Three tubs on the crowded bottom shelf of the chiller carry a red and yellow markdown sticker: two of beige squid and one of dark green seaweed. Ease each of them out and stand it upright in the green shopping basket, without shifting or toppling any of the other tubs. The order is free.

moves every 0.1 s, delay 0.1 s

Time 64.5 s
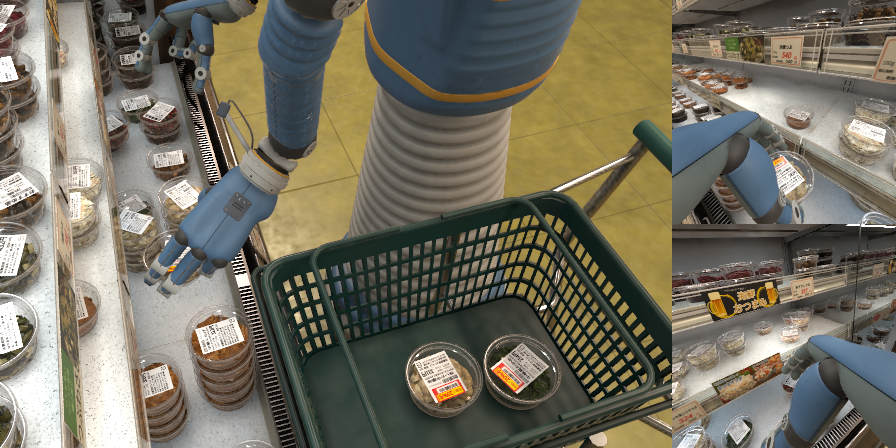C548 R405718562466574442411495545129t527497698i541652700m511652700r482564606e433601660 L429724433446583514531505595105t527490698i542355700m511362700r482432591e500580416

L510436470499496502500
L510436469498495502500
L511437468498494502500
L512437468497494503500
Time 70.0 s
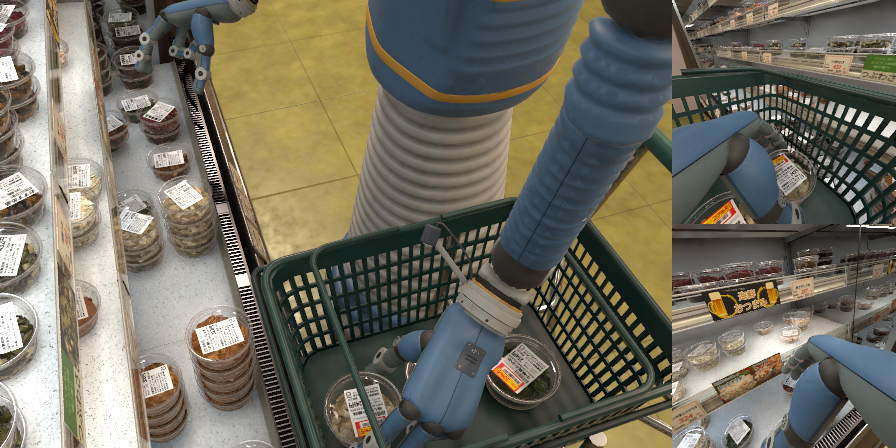C548 R405718562466574442411495545129t527497698i541652700m511652700r482564606e433601660 L514718354445583507517503598113t526494698i542350700m511359700r482431591e572561379

Lt500507500i499498500r500503511
Lr500502508
Li500502500r500500505
Lr500500503
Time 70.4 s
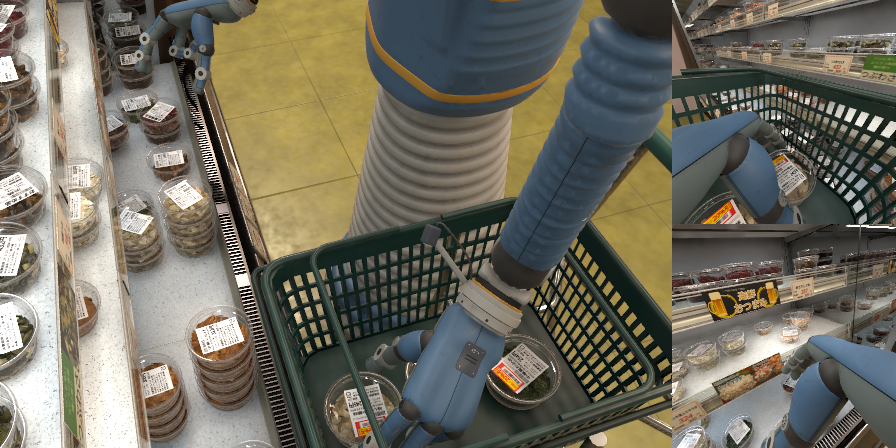C548 R405718562466574442411495545129t527497698i541652700m511652700r482564606e433601660 L514718354445583507517503598131t526504698i541346700m511347700r482435604e572561379

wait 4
L501495501
L503489501
L505481501
L507473502
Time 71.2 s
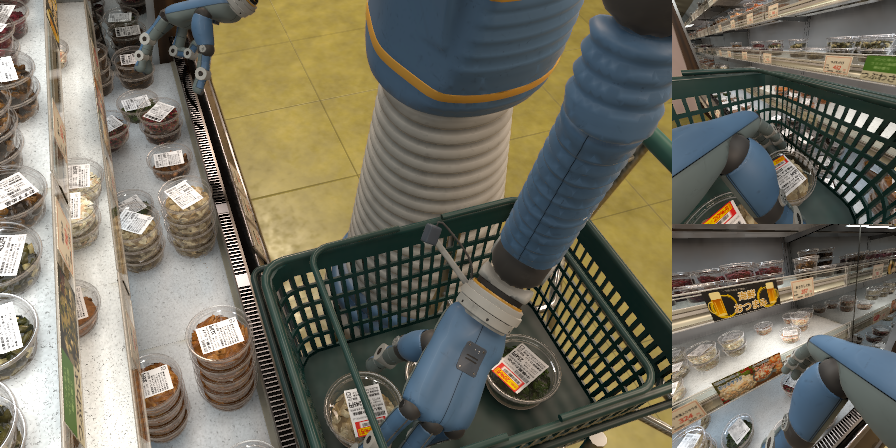C548 R405718562466574442411495545129t527497698i541652700m511652700r482564606e433601660 L514717354444583507517503598131t526504698i542347700m511347700r482435606e572560379

L508466505
L512459510
L517452514501501499500
L521446517502502498500
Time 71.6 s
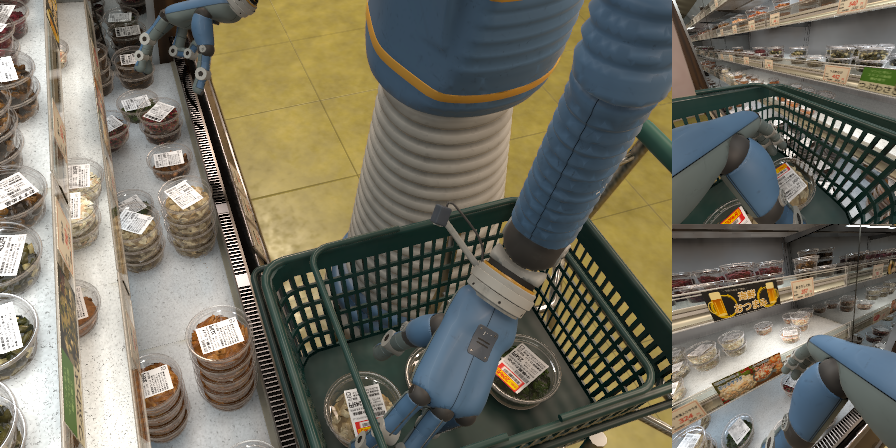C548 R405718562466574442411495545129t527497698i541652700m511652700r482564606e433601660 L517707355445583507517504598131t526504698i542347700m511347700r482435606e571550382

L524442517504503498500
L526440514505501498500
L526439510
L524438504502498501500
